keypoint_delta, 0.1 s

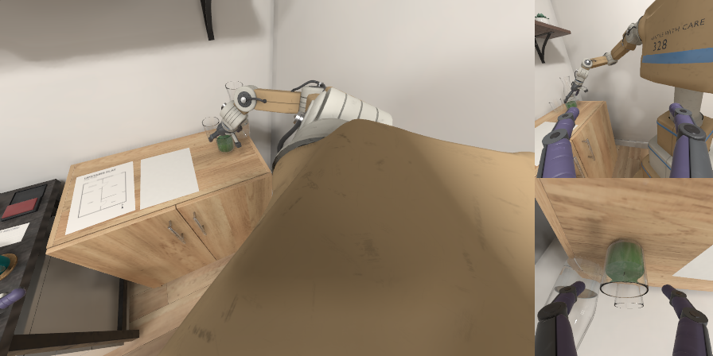R -183 505 645, -34 76 55, -85 0 -52, 112, tips 0 -65 147, 0 64 147. L -334 331 -27, 78 7 62, 61 9 -78, 126, tips 0 75 146, 0 -74 147. Camera 603, 0 78 63, 100 0 0

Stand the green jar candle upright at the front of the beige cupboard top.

R492527510489499493511498509t500507499i500490499 L500500500500500500500500500
